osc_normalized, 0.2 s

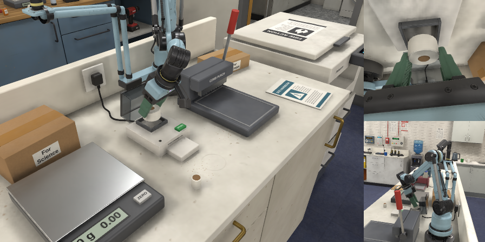R 184 -261 97, -49 -6 -87, 11 -99 0, 51. Camera 786 -781 582, -56 61 -56, 74 67 0

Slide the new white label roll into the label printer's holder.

[-0.013, 0.009, -0.022, 0.000, 0.000, 0.000, 0.12]
